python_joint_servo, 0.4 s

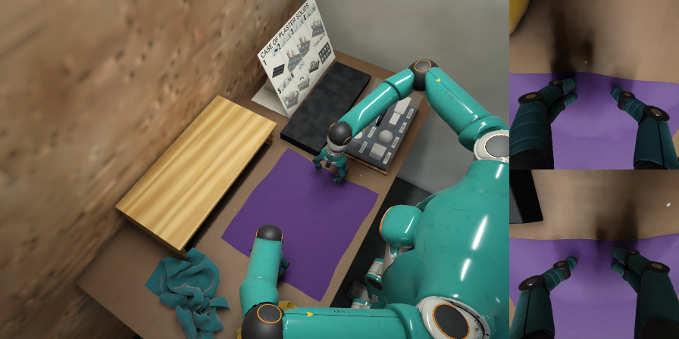R joints 80 60 -84 110 -100 71 68, 415 -185 29, 0 1 -100, -100 -2 0, 49, tips 0 -34 146, 12 33 147, -12 33 147. L joints 100 60 -113 108 -89 53 67, 424 209 26, 0 0 -100, 100 1 0, 50, tips 0 34 146, 12 -33 147, -12 -33 147. Torso joints 477. Base. Camera 264 468 1121, 30 -41 -86, -84 -55 -4
right.servo_j([1.390, 1.048, -1.469, 1.923, -1.739, 1.243, 1.180])
right.gripper.move(0.049)
right.move_thumb(0.000, -0.034, 0.146)
right.move_index(0.012, 0.033, 0.147)
right.move_middle(-0.012, 0.033, 0.147)
left.servo_j([1.751, 1.039, -1.974, 1.889, -1.562, 0.922, 1.166])
left.gripper.move(0.050)
left.move_thumb(0.000, 0.034, 0.146)
left.move_index(0.012, -0.033, 0.147)
left.move_middle(-0.012, -0.033, 0.147)
torso.move(0.477)
base.move(0.000, 0.000, 0.000)

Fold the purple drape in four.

right.servo_j([1.383, 1.042, -1.471, 1.916, -1.749, 1.236, 1.181])
right.gripper.move(0.050)
left.servo_j([1.740, 1.032, -1.977, 1.886, -1.576, 0.912, 1.174])
